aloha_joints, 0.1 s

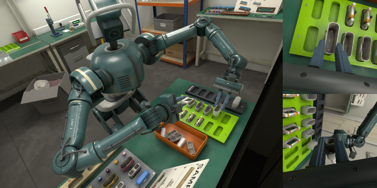R joints 70 47 -70 118 116 -37 30, 395 18 152, 0 94 -33, -38 31 87, 17. L joints 111 48 -123 90 -38 55 -71, 506 168 65, 1 -61 -79, -100 0 -1, 21. Torso joints 265. Base. Camera 667 -430 643, -59 50 -63, 73 67 -15
[1.944, 0.842, -2.151, 1.575, -0.671, 0.959, -1.242, 0.19, 1.228, 0.825, -1.229, 2.063, 2.031, -0.644, 0.526, 0.16, 0.265, 0.000, 0.000, 0.000]

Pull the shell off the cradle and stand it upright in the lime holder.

[1.943, 0.840, -2.150, 1.575, -0.672, 0.955, -1.241, 0.00, 1.235, 0.825, -1.235, 2.066, 2.017, -0.641, 0.529, 0.00, 0.265, 0.000, 0.000, 0.000]
